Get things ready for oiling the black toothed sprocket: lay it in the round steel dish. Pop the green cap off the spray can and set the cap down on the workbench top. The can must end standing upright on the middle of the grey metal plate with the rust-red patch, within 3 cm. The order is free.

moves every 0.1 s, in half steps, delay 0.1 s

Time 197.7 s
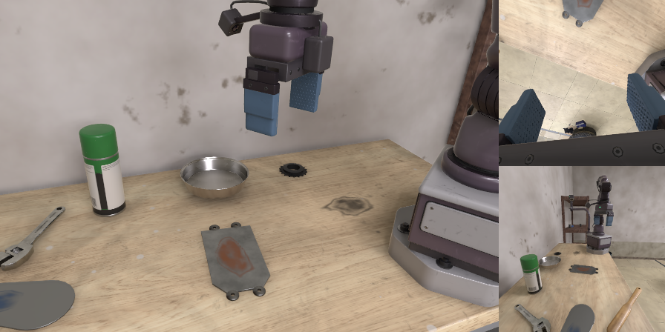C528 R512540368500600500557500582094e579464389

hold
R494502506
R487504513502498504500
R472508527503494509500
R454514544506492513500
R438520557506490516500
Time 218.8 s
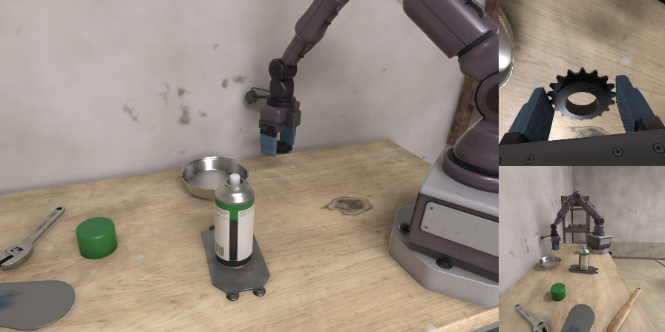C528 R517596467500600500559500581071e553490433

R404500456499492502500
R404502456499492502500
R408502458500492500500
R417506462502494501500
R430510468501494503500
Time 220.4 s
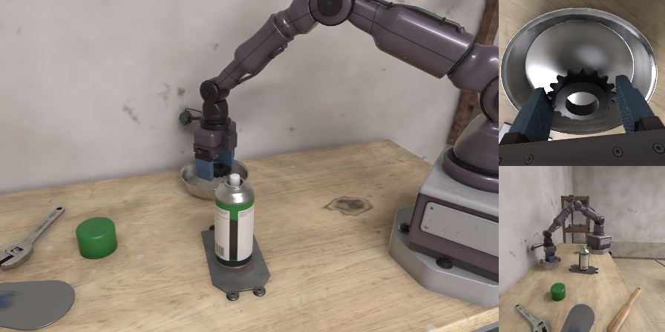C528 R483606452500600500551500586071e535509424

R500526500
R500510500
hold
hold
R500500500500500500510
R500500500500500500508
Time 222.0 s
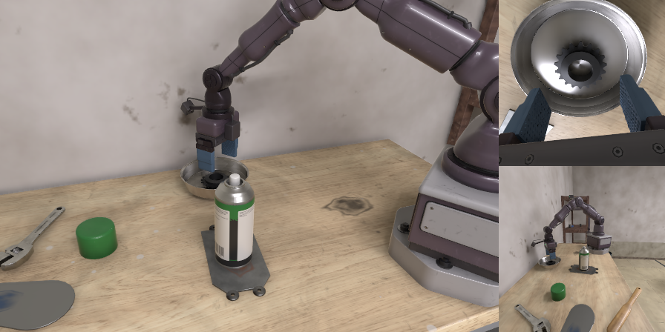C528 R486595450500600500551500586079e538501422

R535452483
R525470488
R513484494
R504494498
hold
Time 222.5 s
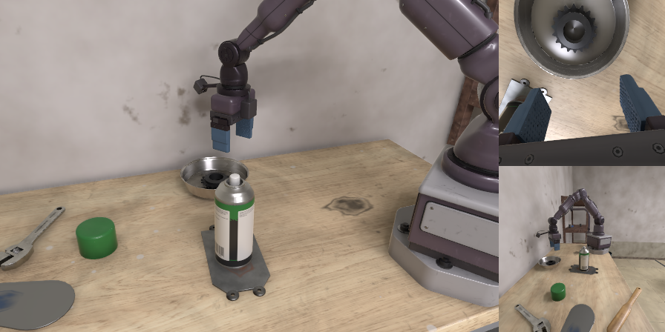C528 R493584447500600500551500586079e546489419

hold
R500500500
hold
hold
hold
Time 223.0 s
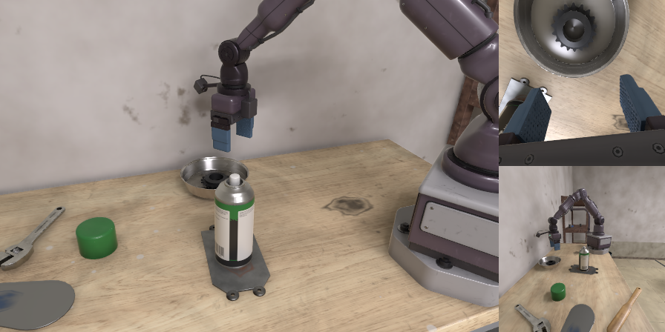C528 R493583447500600500551500586079e546489419

hold
hold
hold
hold
hold
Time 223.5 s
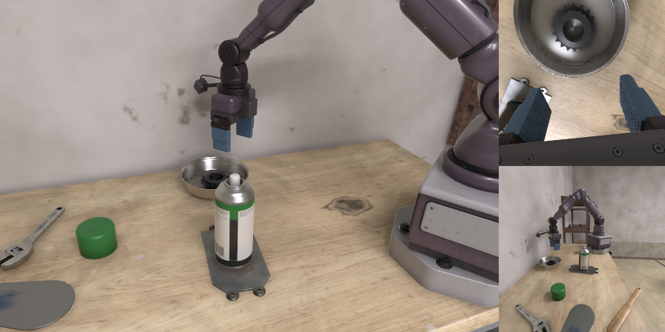C528 R493583447500600500551500586079e546489419

done
